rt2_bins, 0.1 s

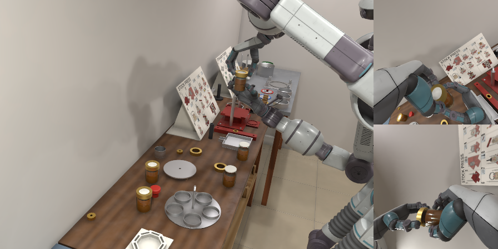R 549 -209 353, 24 67 70, 94 -34 0, 48, tips 20 25 153, 34 93 154, 9 93 154. L 553 -201 413, 2 1 -100, -100 2 -2, 49, tips 25 -21 154, 34 -92 155, 8 -89 154. Base. Camera 307 1305 862, 27 -86 -43, -94 -33 7

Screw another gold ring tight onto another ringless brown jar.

0 128 128 128 128 128 128 184 128 128 128 128 128 128 128 128 128 128 127 128 128 127 97 182 128 128 128 128 128 128 128 128 128 128 128 128
